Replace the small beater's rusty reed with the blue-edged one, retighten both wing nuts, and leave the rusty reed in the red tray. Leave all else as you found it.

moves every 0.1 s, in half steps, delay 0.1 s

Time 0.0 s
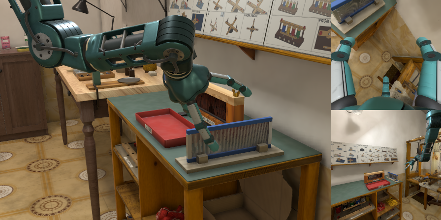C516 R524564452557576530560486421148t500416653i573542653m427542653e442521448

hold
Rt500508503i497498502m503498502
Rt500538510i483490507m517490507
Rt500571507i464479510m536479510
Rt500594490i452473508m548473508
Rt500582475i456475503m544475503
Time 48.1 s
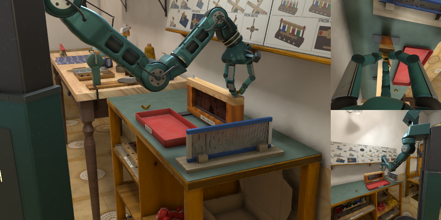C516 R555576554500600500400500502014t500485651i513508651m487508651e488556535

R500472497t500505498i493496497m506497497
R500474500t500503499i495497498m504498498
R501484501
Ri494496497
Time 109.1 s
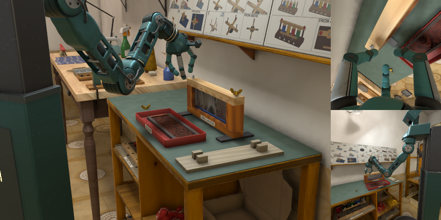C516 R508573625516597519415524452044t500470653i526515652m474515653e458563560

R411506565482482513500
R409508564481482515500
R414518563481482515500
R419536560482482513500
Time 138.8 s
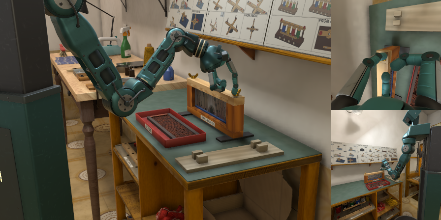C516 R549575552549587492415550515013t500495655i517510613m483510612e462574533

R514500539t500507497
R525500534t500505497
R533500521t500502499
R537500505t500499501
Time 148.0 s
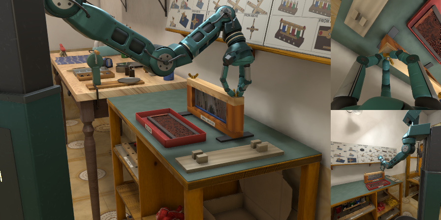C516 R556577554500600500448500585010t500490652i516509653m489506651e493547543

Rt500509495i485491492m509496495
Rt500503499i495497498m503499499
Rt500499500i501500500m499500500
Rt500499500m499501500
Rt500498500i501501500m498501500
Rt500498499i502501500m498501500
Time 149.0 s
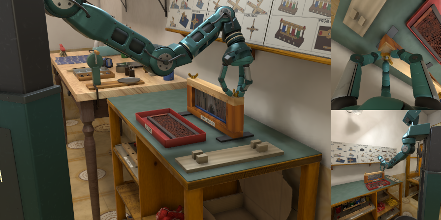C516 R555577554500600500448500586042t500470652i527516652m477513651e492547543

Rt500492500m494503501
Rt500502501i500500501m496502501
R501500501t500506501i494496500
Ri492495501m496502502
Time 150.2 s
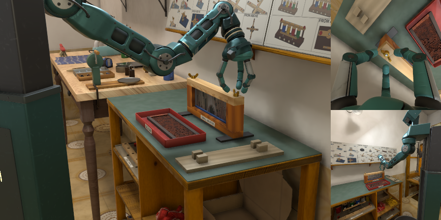C516 R555572554500600500438500578045t500470652i526515653m473515652e492547543

R489494545505480487500
R482498573507474480500
R477498591508466476500
R471498602508462479500
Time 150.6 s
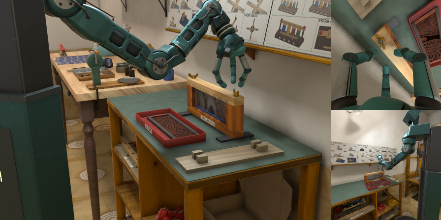C516 R552571569513599506424506565044t500470652i526515653m473515652e485552548

R467496603505460482500
R465496605503458486500
R464498603502458490500
R458498603497458497500
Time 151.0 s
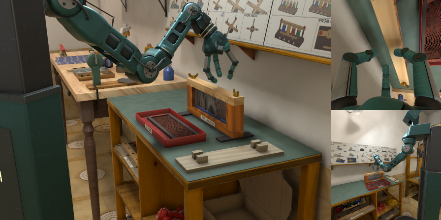C516 R545570591520597513409514539044t500470652i526515653m473515652e477555555

R454496601494458503500
R450496600490458507500
R450496597487458509500
R450496591485460513500
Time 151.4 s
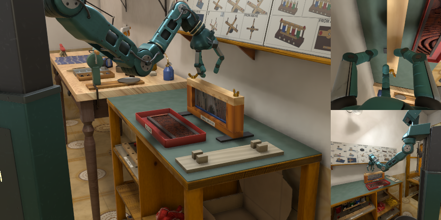C516 R535569613512599511401511508044t500470652i526515653m473515652e474549565

R451496583484462515500
R459496565485470513500
R470496544488480511500
R485498522494490505500
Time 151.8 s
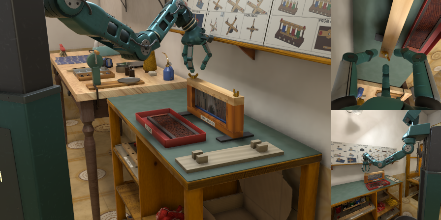C516 R526569627501600501401501485044t500470652i526515653m473515652e473538575

R495500507499496501500
R500500500
hold
R501502499
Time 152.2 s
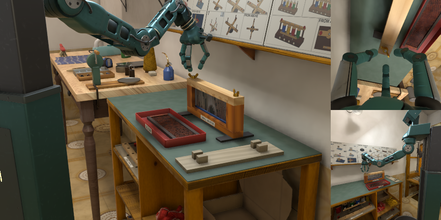C516 R525568628500600500402500483044t500470652i526515653m473515652e473537575

R504518499500492500500
R509532498500486500500t500502500i497498500m502499500
R506538497t500507500i492496500m507496500
R501536499t500511500i489494500m510494500
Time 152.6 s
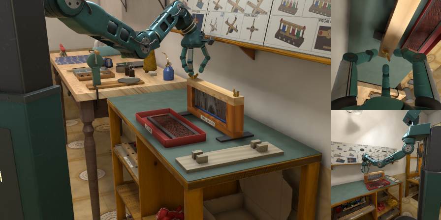C516 R526575628500600500403500477036t500474652i522513653m477514652e473539574

R500522500t500511500i489494500m510494500
Rt500511500i489494499m510494500
R500502500t500510500i495497500m509495500
R500502500500498500500t500499500i495497500m505497500
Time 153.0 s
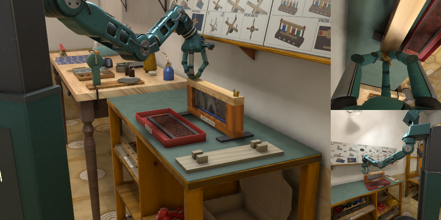C516 R526576628500600500403500477016t500484653i514508653m485508653e472540573

Rt500503498i494496497m505497497
Rt500507495i487493492m511494492
Rt500513493i483490488m516491489
hold
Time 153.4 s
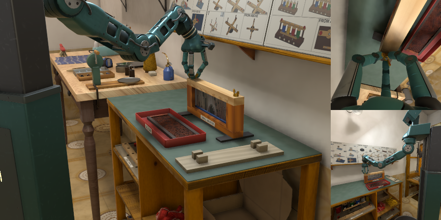C516 R526577628500600500403500476013t500485651i513507652m487508652e472541573

Rt500510495i484491490
Ri484491491
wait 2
R501500499500516500500
R501500499500532500500
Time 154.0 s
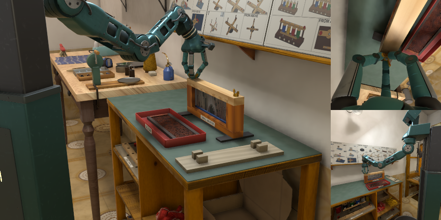C516 R526577628500600500403500477012t500486651i513507652m487507652e472540573

R499500499500540500500
R499500499500542500500
R500500500500544500500
R500500500500544500500
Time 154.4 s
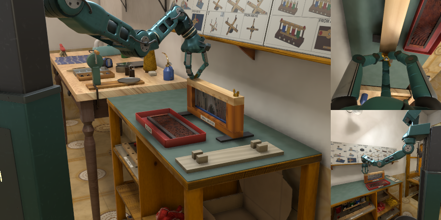C516 R526577628500600500400500506012t500487650i513507652m487507652e473535577

R500500500500542500500
R500500500500542500500
R500500500500540500500
R500500500500534500500
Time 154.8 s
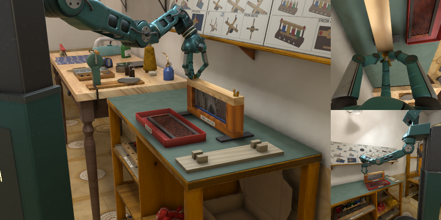C516 R526577628500600500407500537012t500486651i513508652m488507651e474526580

R500500500500522500500
hold
hold
hold
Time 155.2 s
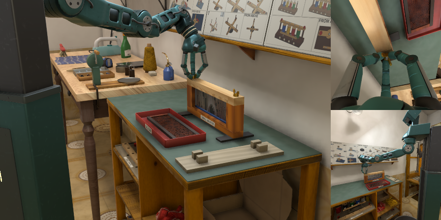C516 R526577628499600500412500548012t500486651i514508652m488507651e474522581

Rt500507496i486492491m511494493
Rt500498499i496498496m501500497
Rt500487501i508505500m490506501
Rt500484502i512507501m486508502
Rt500484502i513508501m485509502
Rt500489501i509505501m491505501
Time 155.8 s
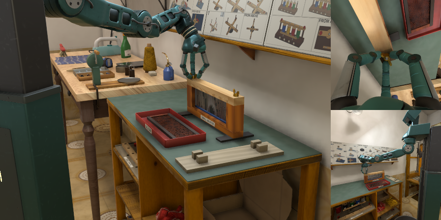C516 R526577628500600500413500548033t500474652i521512652m479512652e474522581

Ri503502500m497502500
Rt500496501
R500494500500498500500t500498501
R500482500500494500500t500502500
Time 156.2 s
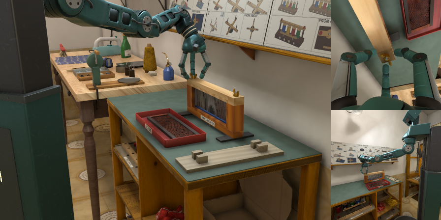C516 R526577628500600500413500549047t500465653i527515652m473515652e474522581

R500472500500490500500t500504500
R500472500500490500500
R499474499500494500500t500503500
R499476499
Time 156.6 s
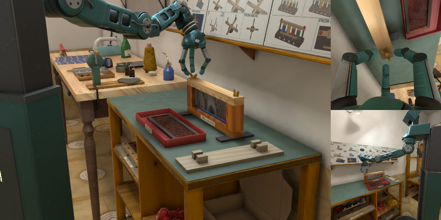C516 R526571628500600500410500543045t500469653i527515652m474515652e474523581

R499482499
hold
hold
hold
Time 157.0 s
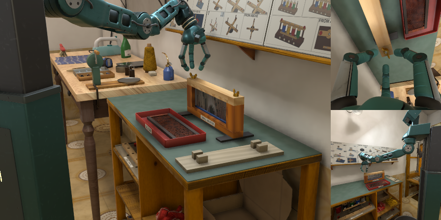C516 R526568627500600500410500543044t500470653i527515652m474515652e474523581

R500518500500494500500
R499534501500490500500t500503500i498499500m502499500
R499542501t500509500i493496500m507496500
R501536501t500513500i490494500m510494500
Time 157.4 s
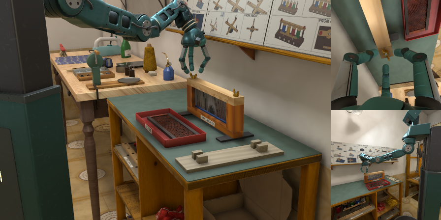C516 R526573627500600500408500539042t500471653i526515652m474515652e474526580

R500522500t500513500i490494500m510494500
Rt500512500i489494500m510494500
Rt500506500i491495500m509495500
Rt500507499i495497500m504497500
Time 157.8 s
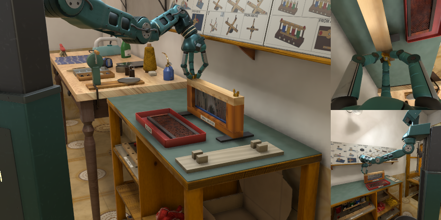C516 R526576627500600500408500539016t500485654i515508653m485509653e474527580

Rt500508498i500500499m500500499
hold
Rt500509498
hold
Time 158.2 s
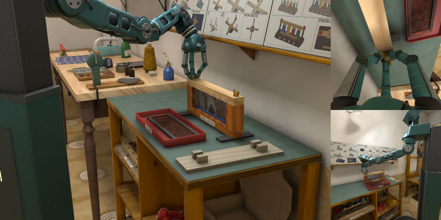C516 R527576627500600500408500539015t500488654i515509653m485509653e474527580

Rt500506497i494497498m505497498
Rt500510494i488493494m511494495
Rt500515491i482490490m517490491
Ri482490490m516491491
hold
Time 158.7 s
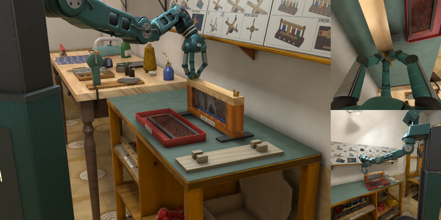C516 R527577627500600500408500539011t500490653i514508652m487507652e474527580

hold
R494502500500512500500
R494502500500522500500
R494502500500518500500
hold
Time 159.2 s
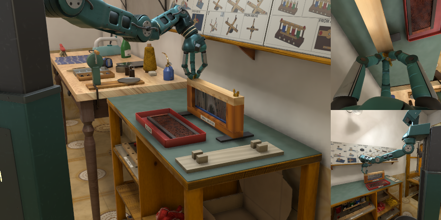C516 R527577627501600500412500547011t500490653i514508653m488507652e474524581

hold
Rt500510495i487492493m511494494
Rt500504498i495497498m504498498
Rt500499500i501500500m499500500
Rt500499500m499501500
Rt500498500i501501500m498501500
Ri502501500m498501500
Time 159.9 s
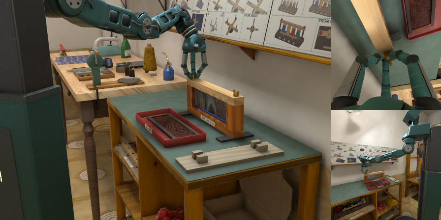C516 R526576628501600501412500548015t500487653i516509653m486508652e474524581

Rt500493499i505503500m495503500
Rt500485499i511506499m490506500
Rt500479498i516509499m487507500
Rt500480498i516509499m491505500
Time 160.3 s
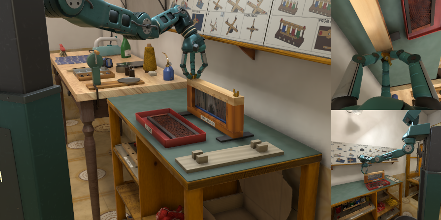C516 R526577628500600500412500548030t500478652i521512652m480512652e474524581

Rt500486499i506503500m496502501
R500500500t500500501i498499501
Rt500506502i494497501
hold
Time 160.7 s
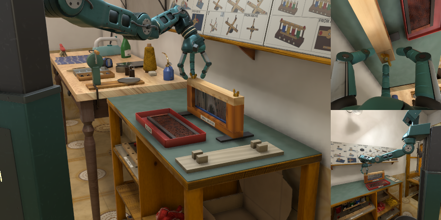C516 R526577627500600500412500548051t500464652i530517652m474515653e474524581

Rt500505501
hold
R497498500t500505499
R497488500499498501500
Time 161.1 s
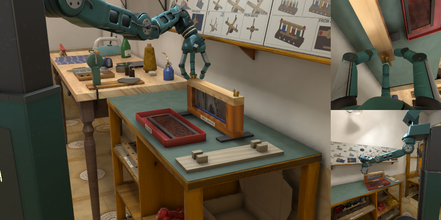C516 R526577627500600500412500548046t500467654i526515653m474515653e474524581

R497476500499496501500t500505498
R499470501500496500500t500503499
R500472500500496500500t500499500
R497476500500496500500
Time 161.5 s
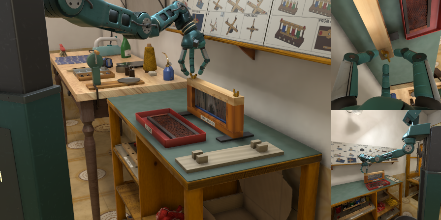C516 R526571627500600500411500546043t500472652i526515653m474515653e474523581

R494478500
R494488500500498500500
hold
hold
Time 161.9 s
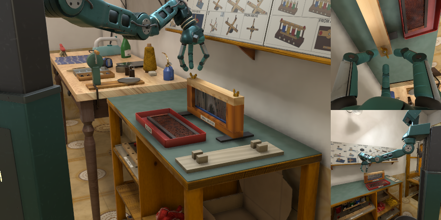C516 R525569628500600500410500544043t500470652i526515653m474515653e474524581

hold
R504516499500496500500
R507534499500492500500t500502500i497499500m503498500
R506542500t500508500i493496500m508495500
R501536501t500512500i489494500m511494500
